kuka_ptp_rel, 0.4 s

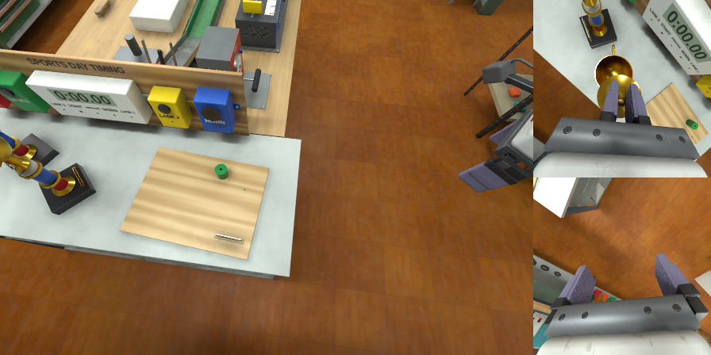R joints 95 67 -77 118 -81 100 3, 441 -329 1295, 6 6 -100, 75 -66 1, 94. L joints 63 96 -66 98 71 -62 -137, 438 680 1211, 43 31 -85, 57 -82 0, 14. Torso joints 500. Base. Camera 220 6 1626, 42 4 -91, 10 -99 0

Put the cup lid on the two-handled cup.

L: PTP_REL {A1 -0.33, A2 -3.86, A3 0.72, A4 -8.78, A5 1.33, A6 1.18, A7 -5.86}
L: GRIP(0.0)
